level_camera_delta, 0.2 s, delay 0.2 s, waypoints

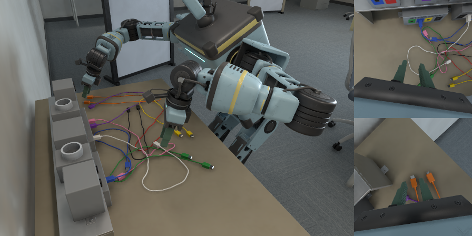R -453 623 1225, -43 90 6, 12 -1 99, 32. L -39 484 656, -30 95 -1, -6 -1 100, 32. Base. Camera 680, 0 53 85, 100 0 0

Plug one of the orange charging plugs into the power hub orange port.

R500504499 L500500500500500499500 B500500500
